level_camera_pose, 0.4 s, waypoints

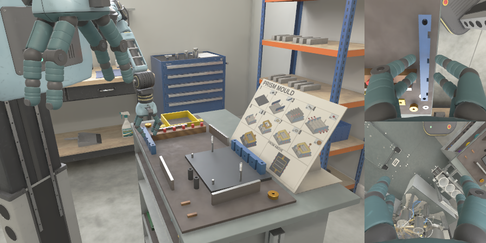R -131 83 361, 0 100 0, 46 0 89, 112, tips 19 -66 131, 19 66 131, -19 66 131, -19 -66 131. L -158 462 1067, 0 100 0, -95 0 -32, 30, tips 18 23 131, 19 -23 131, -19 -23 131, -19 23 131. Base. Camera 539, -1 37 93, 100 3 0
R467521340500600500546500589112t500500500i500500500m500500500r500500500 L460616517500600500405500468030t500500500i500500500m500500500r500500500 B500500500

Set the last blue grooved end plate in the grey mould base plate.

L461624517500600500405500468031m500501500r500501500
